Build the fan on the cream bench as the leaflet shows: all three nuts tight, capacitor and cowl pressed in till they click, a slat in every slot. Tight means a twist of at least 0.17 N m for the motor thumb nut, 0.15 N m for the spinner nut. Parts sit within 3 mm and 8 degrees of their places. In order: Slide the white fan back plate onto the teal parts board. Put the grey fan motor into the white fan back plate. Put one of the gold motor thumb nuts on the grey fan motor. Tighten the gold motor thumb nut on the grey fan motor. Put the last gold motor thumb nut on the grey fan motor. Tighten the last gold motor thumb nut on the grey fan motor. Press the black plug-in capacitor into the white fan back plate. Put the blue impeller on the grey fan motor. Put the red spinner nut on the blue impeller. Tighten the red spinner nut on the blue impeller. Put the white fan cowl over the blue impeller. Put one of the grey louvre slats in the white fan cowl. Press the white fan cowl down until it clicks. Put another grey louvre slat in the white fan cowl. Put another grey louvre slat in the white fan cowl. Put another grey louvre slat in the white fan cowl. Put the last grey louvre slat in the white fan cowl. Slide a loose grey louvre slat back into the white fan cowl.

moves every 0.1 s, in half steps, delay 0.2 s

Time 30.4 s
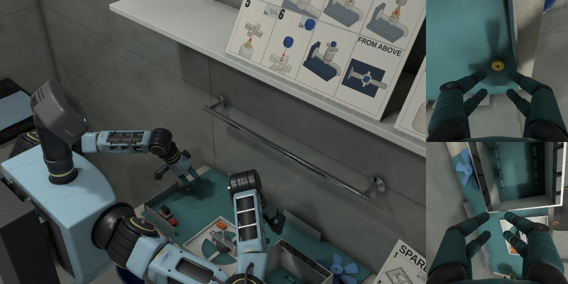C537 R523768509528594519418534453023t519481631i519520631m481519631r481481631e502730424 L465799601537591520452500588034t519525631i519475631m481475631r481525631e369755600

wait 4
L496498499
hold
hold
hold
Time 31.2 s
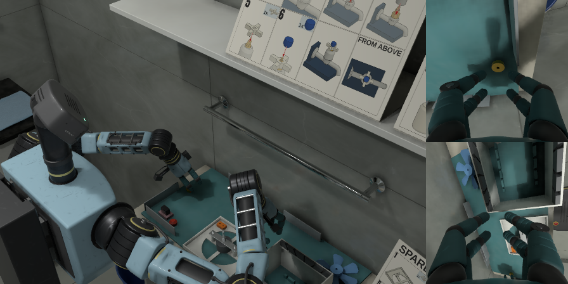C537 R523768509528594519418534453023t519481631i519520631m481519631r481481631e502730424 L465800601537591520452500588034t519525631i519475631m481475631r481525631e369755600

L500508502
L501520504502500502500
L503528503
L503528503
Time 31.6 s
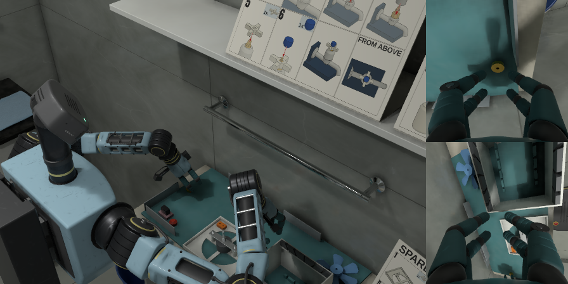C537 R523768509528594519418534453023t519481631i519520631m481519631r481481631e502730424 L465801601537591520452500588034t519525631i519475631m481475631r481525631e369756600

hold
hold
hold
hold
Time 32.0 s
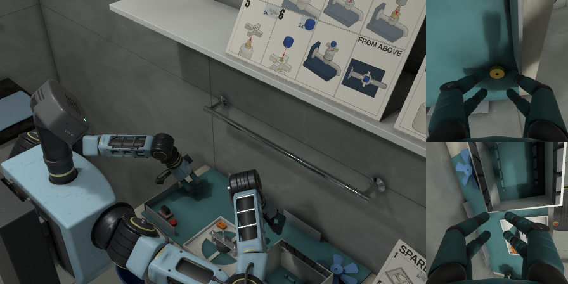C537 R523768509528594519418534453023t519481631i519520631m481519631r481481631e502730424 L466805602537591521452499588034t519525631i519475631m481475631r481525631e370757599

Lt500496500i500505500m500505500r500495500
L498500500
Lt500496500
Lt500496500i500505500m500505500r500495500
Lt500496500
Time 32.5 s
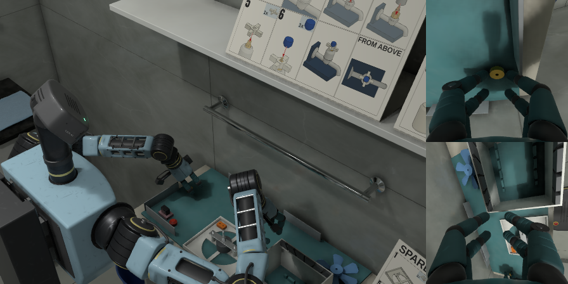C537 R523768509528594519418534453023t519481631i519520631m481519631r481481631e502730424 L466805602537591521452499588026t519521631i519479631m481479631r481521631e370757599

Lt500496500i500505500m500505500r500495500
Lt500501500i500499500m500505500r500495500
Lt500501500i500499500
Lm500505500r500496500
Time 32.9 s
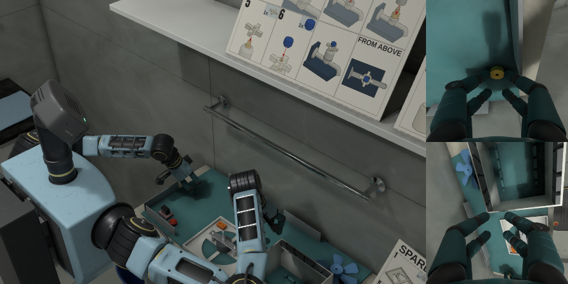C537 R523768509528594519418534453023t519481631i519520631m481519631r481481631e502730424 L466805602537591521452499588021t519519631i519481631m481484631r481516631e370757599

Lm500504500r500496500
Lm500505500r500496500
Lm500505500r500495500
Lm500505500r500495500
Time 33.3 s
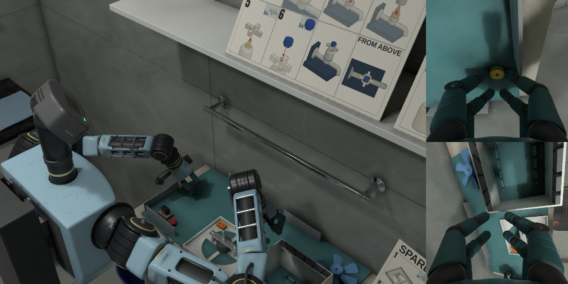C537 R523768509528594519418534453023t519481631i519520631m481519631r481481631e502730424 L466805602537591521452499588023t519520631i519480631m481489631r481511631e370757599

Lm500505500r500495500
Lt500499500i500502500m500501500r500499500
Lt500495499i500508498m500506497r500494497
Lt500496500i500505500m500503500r500497500
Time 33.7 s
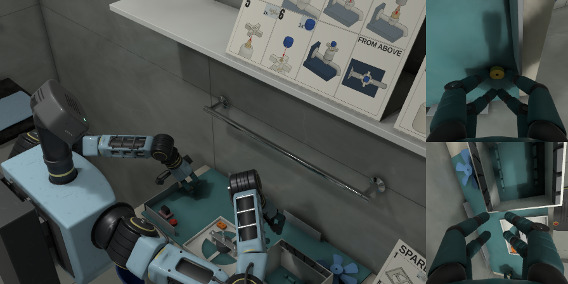C537 R523768509528594519418534453023t519481631i519520631m481519631r481481631e502730424 L466805602537591521452499588023t519519631i519481631m481493631r481507631e370757599

Lt500499500i500503499m500503499r500497499
Lt500496498i500508497m500508496r500492496
Lt500492497i500513495m500513493r500487493
Lt500491497i500514495m500514493r500486493
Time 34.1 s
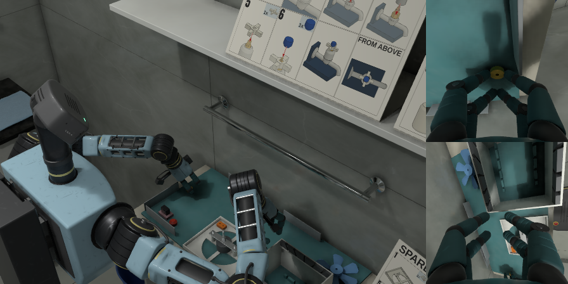C537 R523768509528594519418534453023t519481631i519520631m481519631r481481631e502730424 L466805602537591521452499588020t519518631i519482631m481494631r481507631e370757599

Lt500491497
hold
hold
L499488494
